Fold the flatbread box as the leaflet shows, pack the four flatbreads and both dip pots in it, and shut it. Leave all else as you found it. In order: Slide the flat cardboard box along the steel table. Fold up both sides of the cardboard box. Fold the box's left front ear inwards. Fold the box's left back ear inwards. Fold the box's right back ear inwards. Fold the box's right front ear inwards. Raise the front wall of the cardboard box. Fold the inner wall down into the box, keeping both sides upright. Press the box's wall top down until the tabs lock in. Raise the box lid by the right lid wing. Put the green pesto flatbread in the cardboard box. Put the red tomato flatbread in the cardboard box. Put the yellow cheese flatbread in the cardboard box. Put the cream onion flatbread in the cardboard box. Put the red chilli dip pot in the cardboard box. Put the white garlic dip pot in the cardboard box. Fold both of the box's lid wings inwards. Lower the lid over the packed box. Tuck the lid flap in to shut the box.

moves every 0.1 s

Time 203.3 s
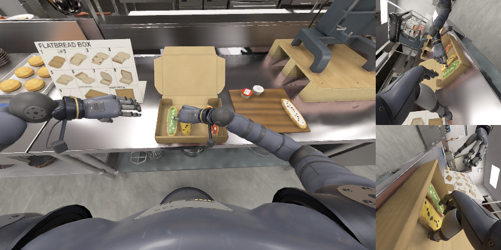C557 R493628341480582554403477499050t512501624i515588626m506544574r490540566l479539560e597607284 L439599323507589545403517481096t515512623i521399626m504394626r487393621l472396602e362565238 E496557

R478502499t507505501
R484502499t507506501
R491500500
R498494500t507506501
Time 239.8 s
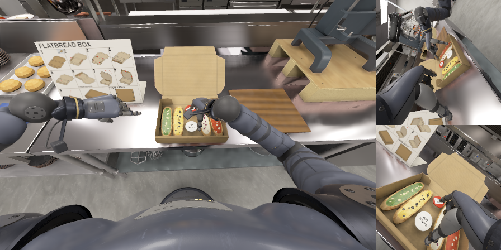C557 R508613333484599506472490596070t515488623i515602625m506544574r490541566l479539559e591608289 L439599323507589545403517481070t515512623i515396624m506457574r490460566l479461560e362565238 E496557

hold
hold
R505495507503496500500t500508502i500497501 L503497503502501501500t500497501i500503501
R511490516506490500500t500516501i499488500 L506493508505502501500t500489501i500512501
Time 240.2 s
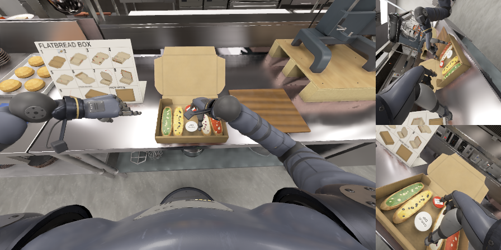C557 R508612334484598507470488595068t515489623i515601625m506544574r490541566l479539559e592607289 L440598323507589546403517482069t516511623i515397625m506457574r490460566l479461560e362566239 E496557

R518486528509484501500t500516499 L510487514509505502500t500489501i500512501
R525481538513479501500t500511495i500491496 L513483520512507503500t500489500i500511497
R530478545516476501500t500509489i500490485 L517479526515508503500t500491496i500510489
R532479548518476502500t501511486i501490486 L519477530517510504500t499489489i500512482
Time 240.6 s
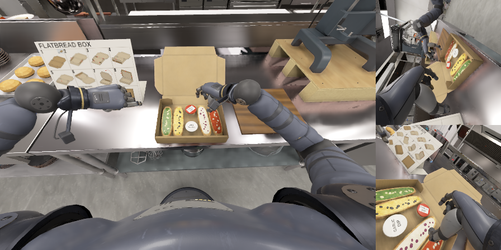C557 R518604350480596519444472578041t515508619i515585621m506544574r490541566l479539559e606596287 L445591332509580560401516494046t516497624i515414622m506457574r490460566l479461560e366576248 E496557

R532483548518481502500t501512497i501491498m500500499r500500499l500500499 L520475534520511504500t500488485i500507489
R531488548519485502500t499500498i500500497m500500501r500499500l500500501 L520474537521512504500t500488496i500505502m500500499r500500499l500500499
R530495548521489502500t498500495i500499494l500500501 L519474538521513504500t500500497i501500498m500499500r499500500l500499500
R529501549523492501500t500498493m500500501r500500501 L518476538520512504500t500497497i501503497m500500499r500500499
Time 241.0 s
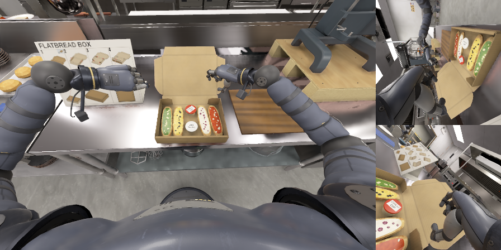C557 R531599372471587540428452551031t515515612i515578611m506543574r490540566l479539560e614589284 L454578349518559579402508517029t515484614i516423614m506456574r490460566l479461559e375584265 E496557

R525505545523494500500 L515481533517510503500t501488493i502512493m500500498r500500498l500500498
R521507540523495499500t501500498 L511486528514509502500t500500495i499499498m500500501r500500501l500501500
R520507538523496498500e473529504 L508488525512508501500t500503497i499496499m500500501r500500501l500500501
R519508539524496498500e456541507 L506490525510508501500t500507499i499492500
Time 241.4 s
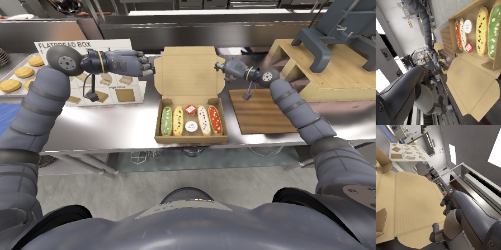C557 R541600392467569565425439526030t516515607i516578607m506544574r490540567l479539560e607596286 L460571363528541587405499531026t516481608i516425608m506456574r490460566l478461559e383587276 E496557

R520511539525496497500e444538513 L504493526509507501500
R519513537523497497500e449522518 L501498527507507500500
R516511532520498497500 L497502527505507500500
R510506521514499498500 L493506527504507499500
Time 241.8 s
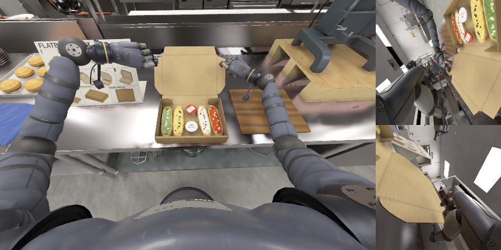C557 R549604409464545582423437501030t516516607i516578607m506544574r490540567l479539560e587606293 L461569375538532587409495542030t516484607i516421608m506456574r490460566l478461560e390587284 E496557

R505503510508500498500 L491508528504507499500
L490510526503507499500
R501500501 L490510524502506499500
R500500500500500500500 L492509519501505500500
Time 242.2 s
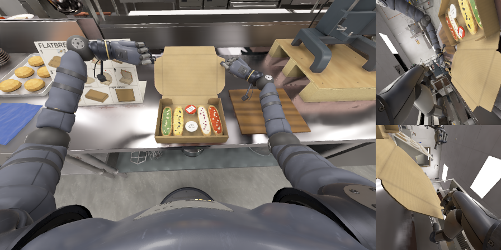C557 R550604412465539585422438496030t516516607i516578607m506544574r490540567l479539560e584605296 L457573386548528583414494551030t516484607i516421608m506456574r490460566l478461560e397587291 E496557

R500500500 L494507512500503500500
L497503506500501500500
hold
hold
